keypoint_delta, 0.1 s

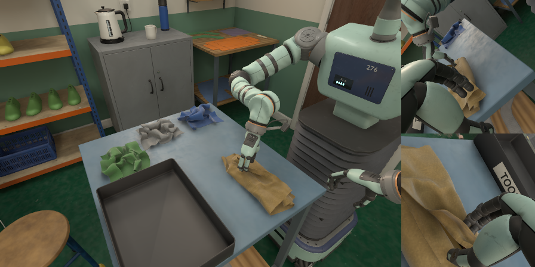R 155 531 529, 8 99 11, -61 14 -78, 29, tips 13 19 104, 17 60 105, 4 60 105. L 358 464 353, -8 99 12, 55 14 -82, 48, tips 13 -9 104, 18 -69 106, 4 -70 105. Base. Camera 576, -1 60 80, 100 1 0

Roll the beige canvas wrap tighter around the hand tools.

R500501500502500504497501497t500500500i500501500m500501500 L500500500502501496497500503t500500500i500500500m500500500
